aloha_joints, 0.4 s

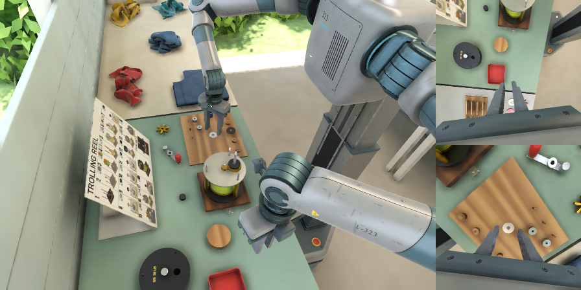R joints 73 40 -115 121 -122 68 48, 424 -183 37, 0 0 -100, 68 -73 0, 52. L joints 108 76 -116 124 88 -81 -29, 452 431 265, 0 0 -100, -97 -25 0, 19. Torso joints 865. Base. Camera 626 639 874, -18 -65 -74, -97 23 3
[1.885, 1.335, -2.024, 2.169, 1.544, -1.409, -0.501, 0.15, 1.266, 0.693, -2.002, 2.119, -2.136, 1.194, 0.836, 0.40, 0.865, 0.000, 0.000, 0.000]

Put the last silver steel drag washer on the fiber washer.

[1.885, 1.335, -2.024, 2.168, 1.544, -1.409, -0.501, 0.15, 1.255, 0.689, -2.003, 2.106, -2.145, 1.187, 0.834, 0.40, 0.865, 0.000, 0.000, 0.001]
